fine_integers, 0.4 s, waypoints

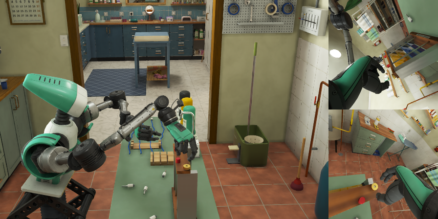R 647 -277 324, 0 0 -100, 81 -59 0, 40, tips 15 19 124, 24 74 125, 6 74 125, -10 40 62, -22 40 57. L 520 -12 272, 98 -17 -9, 17 98 -1, 15, tips 14 -26 124, 15 -69 125, 6 -43 74, -10 -40 66, -21 -39 60. Base. Camera 629 -1471 984, -5 93 -37, 100 5 -1
64659,-27667,32403,27973,14298,3,4009,1457,1874,12444,2425,7364,12524,570,7400,12537,-968,4006,6212,-2170,3978,5685,51978,-1158,27171,1384,16565,-1408,1513,1448,-2578,12419,1511,-6871,12499,645,-4312,7389,-972,-3987,6629,-2149,-3912,5959,0,0,0

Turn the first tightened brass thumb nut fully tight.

62103,-27912,35194,27978,14307,-4,3932,1457,1974,12444,2425,7440,12518,593,7387,12549,-1019,4067,6591,-2167,3929,5822,51944,-1182,27198,1387,16562,-1408,1504,1472,-2637,12420,1502,-6841,12493,638,-4327,7416,-974,-3978,6625,-2133,-3903,5926,-5,-6,-2
